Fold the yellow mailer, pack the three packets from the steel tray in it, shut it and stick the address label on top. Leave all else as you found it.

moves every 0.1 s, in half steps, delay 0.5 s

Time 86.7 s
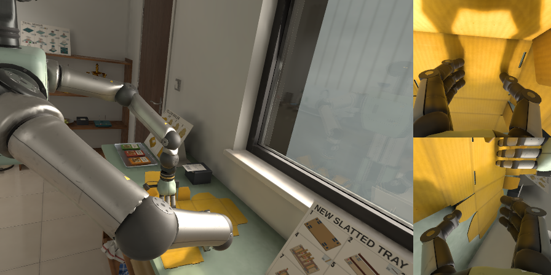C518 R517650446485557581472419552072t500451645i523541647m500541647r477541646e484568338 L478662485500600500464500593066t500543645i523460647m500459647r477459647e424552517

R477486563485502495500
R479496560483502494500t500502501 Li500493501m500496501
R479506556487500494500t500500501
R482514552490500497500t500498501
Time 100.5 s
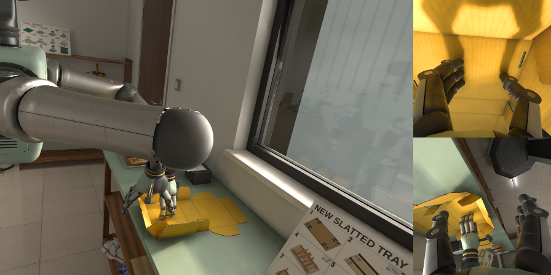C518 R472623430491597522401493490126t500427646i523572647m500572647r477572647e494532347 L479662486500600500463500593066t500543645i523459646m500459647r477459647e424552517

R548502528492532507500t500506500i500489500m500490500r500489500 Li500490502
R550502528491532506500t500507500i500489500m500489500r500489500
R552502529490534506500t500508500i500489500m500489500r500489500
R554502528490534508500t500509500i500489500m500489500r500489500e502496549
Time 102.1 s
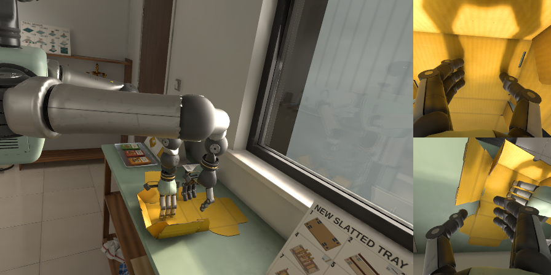C518 R512625450484598508434484574045t500466645i523528647m500529647r477528646e495531383 L479662486500600500463500593066t500543645i523459647m500459647r477459646e424552517

R519520514496514501500r500502500
R508526510498508501500
R502530506498506501500 Lt500500501
R499532503 Li500491501
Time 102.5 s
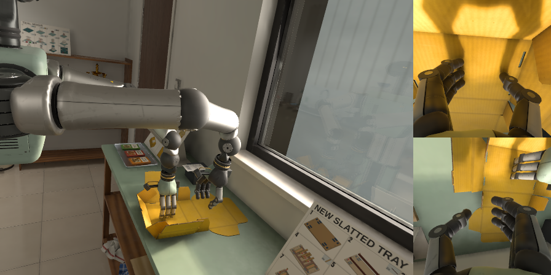C518 R522626456481598506452486587038t500470645i523526646m500526646r477526646e491532398 L479662486500600500463500593066t500543645i523459647m500459647r477459646e424552517

R497532503
R494532502
R492532501
R494526500
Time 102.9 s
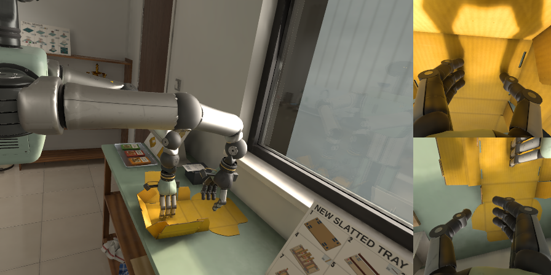C518 R525630458480598505462487592040t500470645i523527646m500528646r477528646e488537406 L479662486500600500463501593066t500543644i523459647m500459647r477459646e424552517

R496520501 Lr500501500
R497518503
R496516501
hold
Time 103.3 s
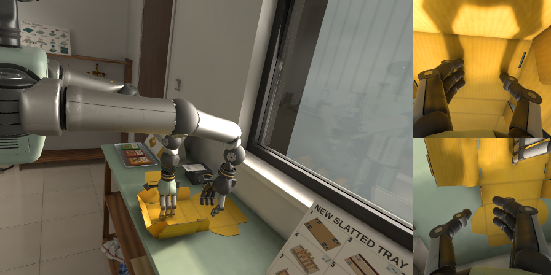C518 R524637459479598505463488592040t500470645i523527646m500528646r477528646e487542408 L479662486500600500463500593066t500543645i523459646m500459646r477459646e424552517

R499504498
hold
hold
hold
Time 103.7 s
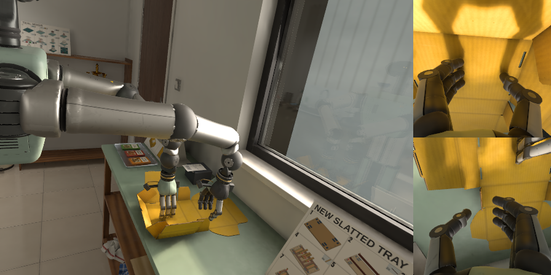C518 R523642459480598505463488592040t500470645i523527646m500528646r477528646e487544408 L479662486500600500463500593066t500543645i523459646m500459646r477459646e424552517

Lt500500502r500501501
R498500501 Lm500505501
R497500499
hold
Lt500500501
Lm500504500
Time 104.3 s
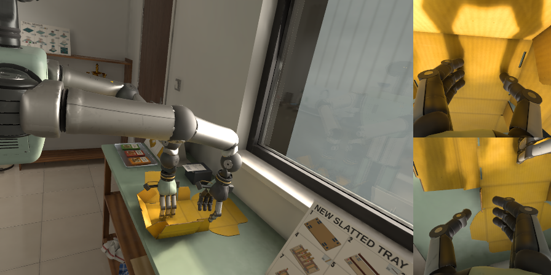C518 R523642459480598505463488592040t500470645i523527646m500528646r477528646e487544408 L479662486500600500463500593066t500543645i523459646m500459646r477459647e424552517

Li500492501
R500506500t500504499i500497500m500497500r500497500
R502518499t500506499i500496500m500495500r500496500 L492536501
R501526497i500496500r500496500 Lt500499500
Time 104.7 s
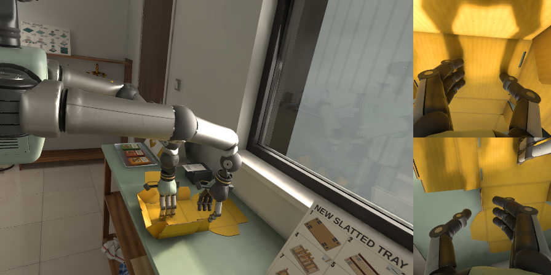C518 R523642459480598505463488592040t500470645i523527646m500528646r477528646e487544408 L479662486501600500463500593066t500543646i523458647m500459647r477459647e424552517

R497524499t500505500i500496500m500495500r500496500 Lr500500499
R498520501t500504500i500496500m500495500r500496500
R496520501t500504500i500496500r500496500
R496518501t500504500i500496500m500495500r500496500 Lr500499500
R496514501t500504500i500496500m500495500r500496500
R496510501t500504500i500496500r500496500 Li500493501
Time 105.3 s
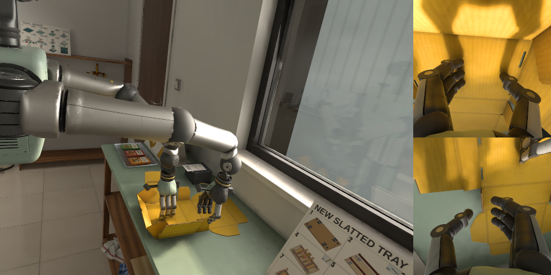C518 R523646458480598505463488592031t500475645i523524646m500523646r477524646e486547409 L479662486501600500463500593066t500543645i523459647m500459647r477459647e424552517

R498510501t500504500i500496500m500495500r500496500
R498508501t500504500i500496500m500495500r500496500
R498508501t500504500i500496500m500495500r500496500
Rt500504500i500496500m500495500r500496500
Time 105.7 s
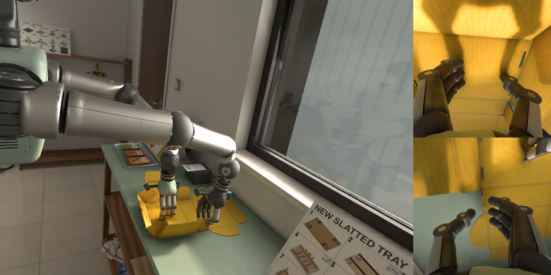C518 R522650459480598505463488592021t500479645i523519646m500518646r477520646e485550410 L479662486500600500463500593066t500543645i523458646m500459646r477459646e424552517

R500504500t500504500i500496500m500495500r500496500
R500502500t500504500i500496500m500495500r500496500
Rt500504500i500496500m500495500r500496500
R497502499t500504500i500496500r500496500
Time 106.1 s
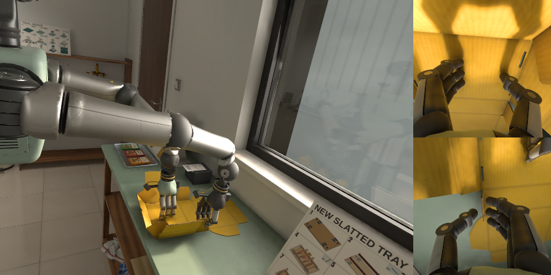C518 R522652459480598505463488592011t500484645i523515646m500512646r477515646e485551410 L479662486500600500463500593066t500543645i523458646m500459646r477459646e424552517

R492500497499502496500t500499500i500496500m500500499r500496500 Li500494502
R480496493499502492500i500496500m500500499r500496500
R468490491499500487500t500505498i500499499m500496498r500499499
R461486488499500481500t500515494i500495498m500492498r500496498
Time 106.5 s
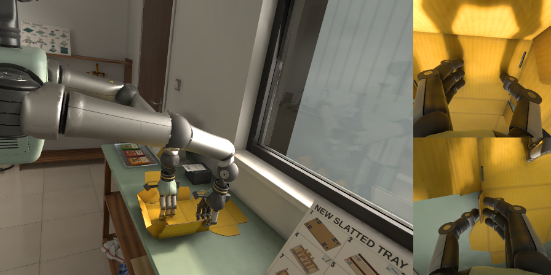C518 R522652459480598505462488592002t500488645i523510646m500507647r477510646e484551410 L479662486500600500463500593066t500543645i523458646m500459646r477459646e424552517

R452486487500500478500t500522489i500492495m500488495r500492496 Lm500503501
R444492483501500476500t500522488i500491496m500486494r500490495
R441496480499500475500m500484493r500489495
R441502480499502477500t500520489i500496498m500484492
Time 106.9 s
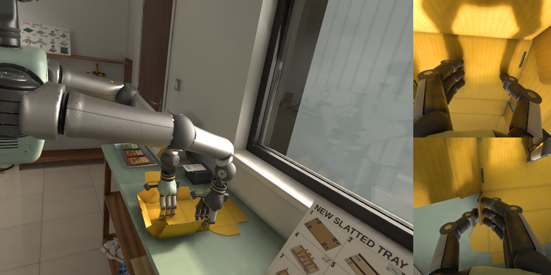C518 R519652458484599505463490592002t500487645i523506647m500507646r477507647e490548400 L479662486500600500463500593066t500543645i523458646m500459646r477459646e424552517

R442508484502504478500i500498499m500483492
R450514487505506481500m500482491r500490496
R460518490508508482500i500498499 Li500496501
R467522492509508484500e500512494
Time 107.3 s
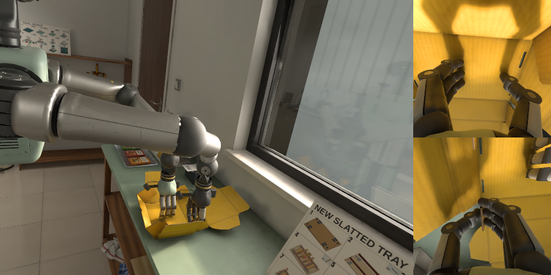C518 R510650455502600505461496592000t500492644i523501644m500507647r477507645e494545386 L479662485500600500464500593066t500543645i523458647m500459646r477459646e424552517

R470526495507508486500 Li500497501
R480528497505510491500 Li500498502
R492530501503512501500 Lt500501502
R502530506501512508500t500518490m500481490
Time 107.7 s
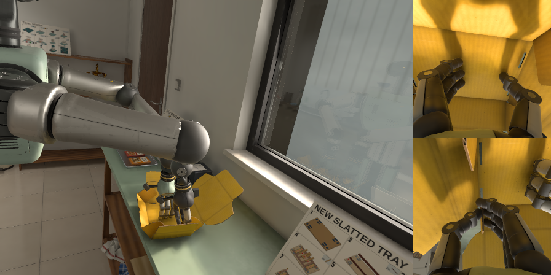C518 R500651452520598509465499594000t500492644i523498642m500507648r477506645e495548382 L478662485500600499465500594065t500542645i523457647m500459647r477459646e424552517

R507534506500514511500 Li500499501
R510536505498516512500t500516492m500479489 Li500500501
R517536504496516512500 Lt500502501
R520532503498514512500t500515492m500482493 Li500501501
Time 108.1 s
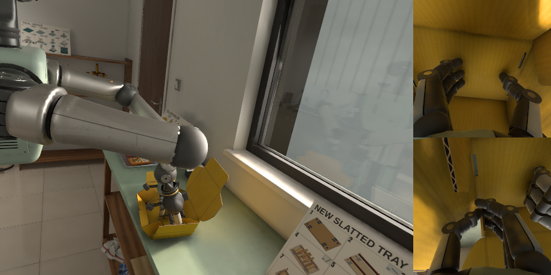C518 R496655452531594513471496596000t500493643i523496642m500507648r477506645e494551382 L478662485500600500465500594065t500542645i523457647m500459647r477459646e424552517

R521530498497512510500
R519526495496510506500 Lt500503501m500503500
Li500502501
Lm500502500
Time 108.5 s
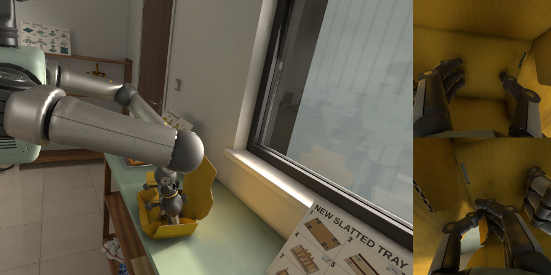C518 R495658454525596512480493598000t500497641i523496642m500510648r477506645e493554385 L478662485500600500465500594065t500542645i523457647m500459647r477459646e424552516

Li500503501
Lt500503500
R511518485496506501500 Li500503500
R505518481496514501500 Li500504500
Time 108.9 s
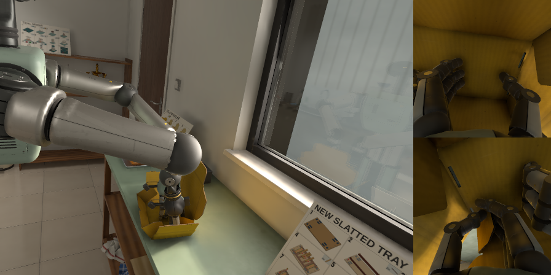C518 R496661456521597511487492599000t500501639i523496642m500514650r477506645e493555386 L478662485500600500465500594065t500542645i523457647m500459647r477459646e425552516

R502520478496514501500
R498522477 Lt500503501i500504501
R499524481494504502500t500510494r500486494
R499528486 Li500504501
R499530486m500477491r500486495 Lm500500501r500500501
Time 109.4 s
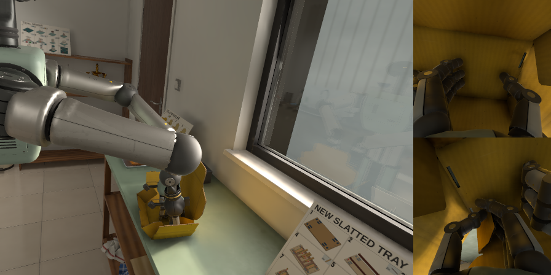C518 R496661456521597511489491599000t500501639i523496642m500514650r477507646e493556385 L479662485500600500465500594065t500542645i523457646m500460646r477459646e425552516

Li500505502
hold
hold
R500536489 L493514505503502501500t500506501i500501501m500495500r500496500
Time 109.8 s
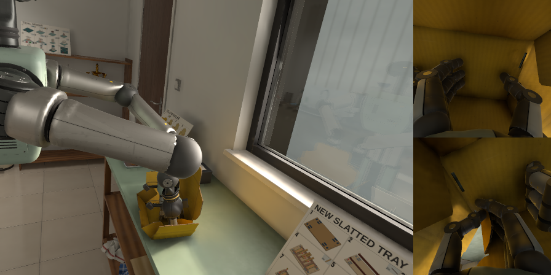C518 R495661454523597510494491599000t500500640i523496642m500514650r477510647e493556384 L479662485500600500465500594065t500543644i523458646m500460646r477459646e425552516

R499542492 L491494499503506501500t500511501i500497501m500490500r500491500
R500542489 L490470497502506499500t500515500i500493501m500487500r500489500
R499542486 L496446495t500507500i500492500m500492500r500493500
R499542486 L501438497t500501500i500494499m500497500
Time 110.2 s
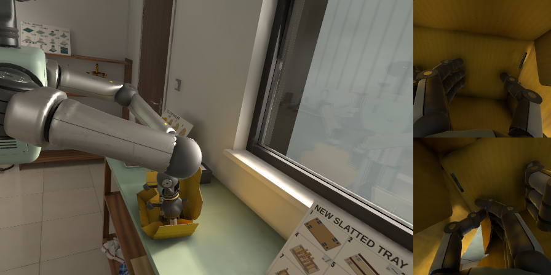C518 R495661454523597511494491599000t500500640i523496642m500514649r477510647e493557384 L479662485501600500465501594065t500543645i523458647m500460647r477459647e424552516

L500438496
L499424498501502502500e497448510
L494410507498508501500e490438523
L481416533496528495500
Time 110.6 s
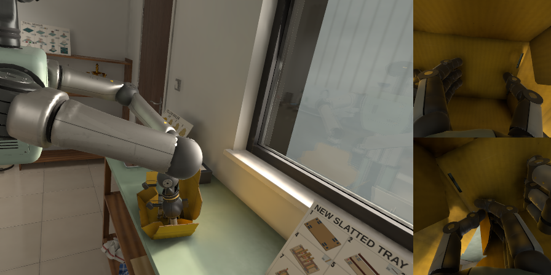C518 R495661455523597511494491599000t500499640i523495641m500512648r477508646e493557384 L477658484501600500468500595086t500554645i523453648m500450647r477450647e423548519

L464434566494546490500
L456446590493558488500
L456460595493562488500
L464470579494552490500
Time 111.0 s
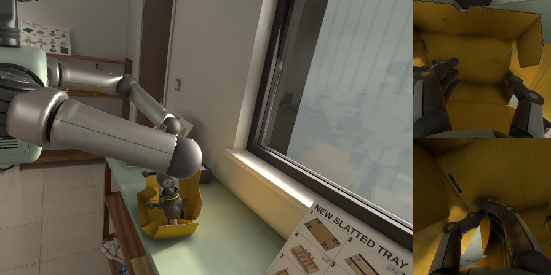C518 R495661455523597511494491599000t500499640i523495641m500512648r477508646e493557384 L477642484501600501469500595086t500553645i523449647m500449647r477449647e422537523

L473478556496540491500e434482541
L479492534502528488500e449488529
L479506517504522483500e450498526
L465520516510528470500
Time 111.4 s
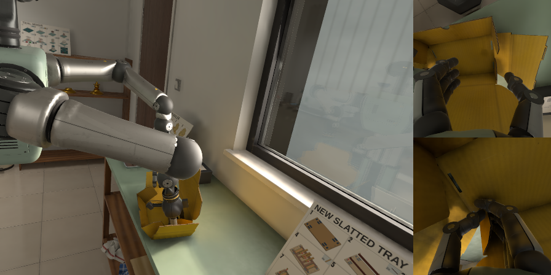C518 R495661455523597511494491599000t500499640i523495641m500512648r477508646e493557384 L469628499508600495505505600086t500553645i523449647m500449647r477449647e403528541

L451526524514538460500
L443528525515542456500
L447528523513542456500
L447530523513542456500
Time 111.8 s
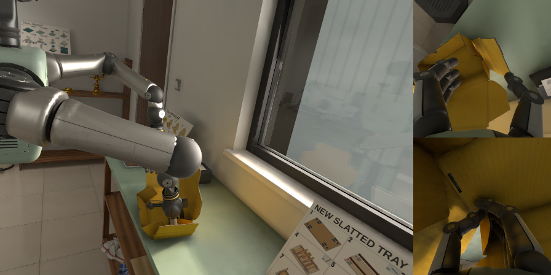C518 R495661455523597511494491599000t500499640i523495641m500512648r477508646e493557384 L462624510515598490532504594086t500553645i523449647m500449647r477449647e390526549

L450534526514542458500
L460548524509534468500
L476560520505524485500
L492572512502512495500
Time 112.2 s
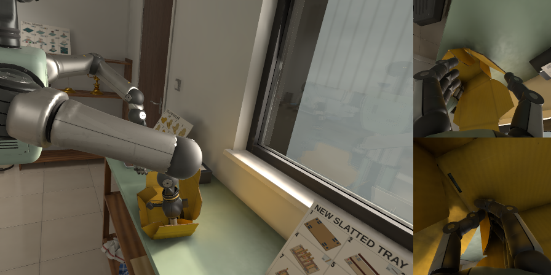C518 R495661455523597510494491599000t500499640i523495641m500512648r477508646e493557384 L452629514540591491556483581086t500553645i523449647m500449647r477449647e363533558

L500574504
L500556500501500497500
L500534500
L500514500501500497500
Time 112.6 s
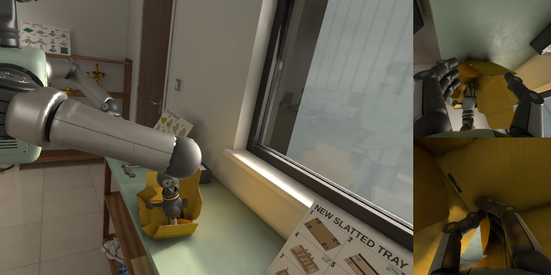C518 R495661455523597510494491599000t500499640i523495641m500512648r477508646e493557384 L443638519559579484568462562086t500553645i523449647m500449647r477449647e342542558

hold
hold
hold
hold
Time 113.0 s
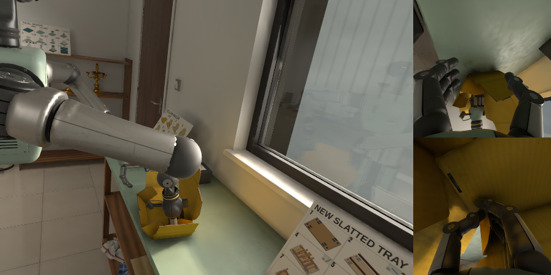C518 R495661455523597511494491599000t500499640i523495641m500512648r477508646e493557384 L442651521560578483570460559086t500553645i523449647m500449647r477449647e346547557

hold
L504500499
hold
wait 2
L509504479497500508500
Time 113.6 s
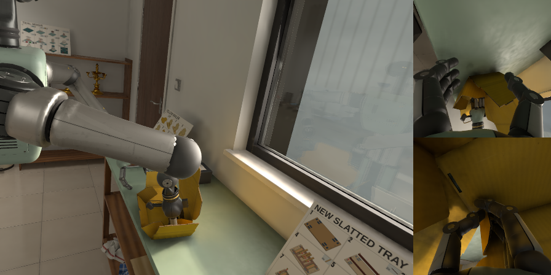C518 R495661455523597510494491599000t500499640i523495641m500512648r477508646e493557384 L442652521560578483569459559086t500553645i523449647m500449647r477449647e345547557

L516504459497502514500
L524500446503498514500
L525494438511492511500
L527492433519486510500
L531490436525482509500
L542488453524486512500
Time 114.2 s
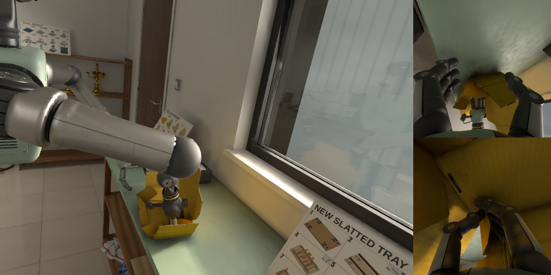C518 R495661455523597510494491599000t500499640i523495640m500512648r477508646e493557384 L443653517557580482572463559086t500553645i523449647m500449647r477449647e350547558

L556486474519492514500t500500499
L560486489512500515500
L558484490510508513500
L555486476507518508500
